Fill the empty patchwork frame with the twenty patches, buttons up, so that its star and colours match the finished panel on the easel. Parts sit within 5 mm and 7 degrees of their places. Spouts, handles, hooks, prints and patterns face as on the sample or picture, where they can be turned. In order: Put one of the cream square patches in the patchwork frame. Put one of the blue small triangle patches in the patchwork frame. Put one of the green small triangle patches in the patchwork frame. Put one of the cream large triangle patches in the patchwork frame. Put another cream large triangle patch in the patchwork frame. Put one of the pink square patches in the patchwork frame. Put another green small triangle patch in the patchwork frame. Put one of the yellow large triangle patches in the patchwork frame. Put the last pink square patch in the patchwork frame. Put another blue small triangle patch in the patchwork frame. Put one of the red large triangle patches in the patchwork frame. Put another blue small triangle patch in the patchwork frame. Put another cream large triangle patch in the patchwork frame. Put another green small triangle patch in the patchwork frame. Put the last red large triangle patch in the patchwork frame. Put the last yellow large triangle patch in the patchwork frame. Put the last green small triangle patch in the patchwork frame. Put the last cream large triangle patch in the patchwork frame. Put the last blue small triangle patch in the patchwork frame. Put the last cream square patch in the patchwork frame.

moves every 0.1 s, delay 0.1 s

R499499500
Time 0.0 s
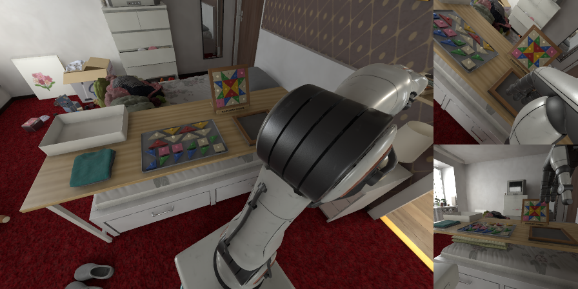C546 R586611368500600500451501587136t521485675i530648677m506649678r482650673l460647646e525530280

B505498500
B516492500
B530484500
B540479500
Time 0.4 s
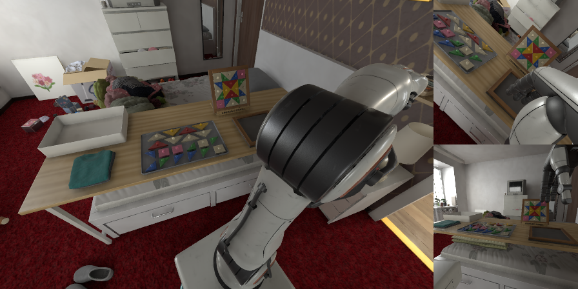C546 R586610368500600500451500587136t521484675i530648677m506649678r482650673l460647646e525530281

B542478500
R500500500 B535482500
B523488500
hold
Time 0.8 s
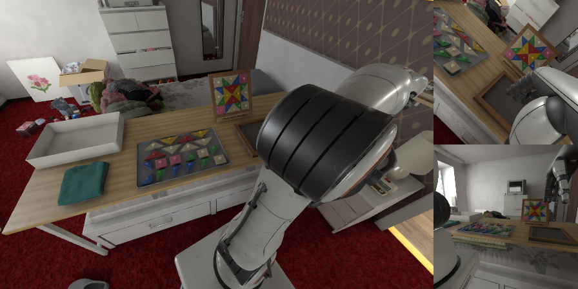C546 R586611367500600499451501587136t521484675i530648677m506649678r482650673l460647646e525530279

hold
hold
hold
hold
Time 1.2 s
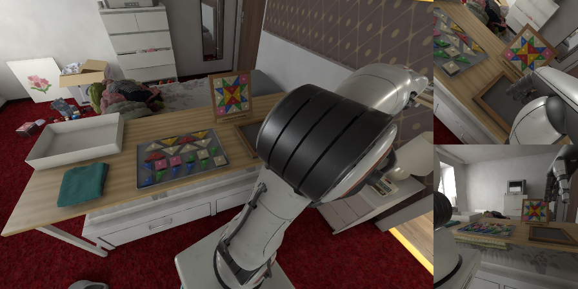C546 R586610368500600500451500587136t521484675i530648677m506649678r482650673l460647646e525530280

hold
hold
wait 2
Ri501500500m501500500r500482502l500495503
Ri503500500m502500500r500445491l503462510
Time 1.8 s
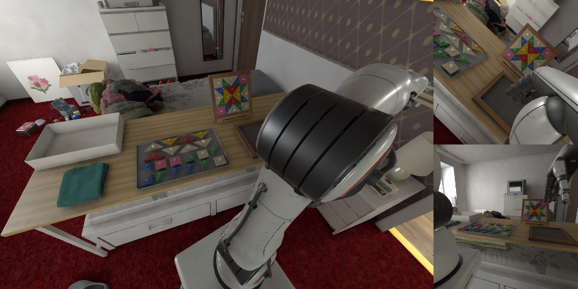C546 R586611368500600500451500587136t521484675i530648677m506649678r482649673l460647646e525530280

Rm503500500r502414454l509421491
Ri503501500r504429429l510416450
Rr502468437l506450434
Rr501494470l501488450
